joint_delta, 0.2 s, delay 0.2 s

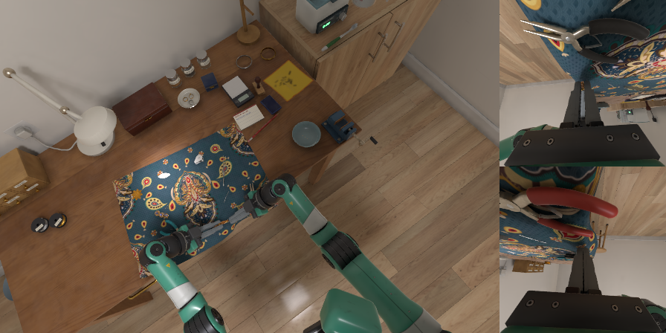R joints -10 64 37 -130 86 107, 529 81 769, 5 79 -61, -100 7 0, 0. L joints 12 69 33 -134 103 93, 535 137 775, 6 -70 -71, 100 8 1, 6. Torso joints 95. Base. Camera 359 4 1697, 32 -7 -95, -47 -88 -10

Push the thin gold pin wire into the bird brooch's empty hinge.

R498500500499497502500 L501496499511499499497 B500500500
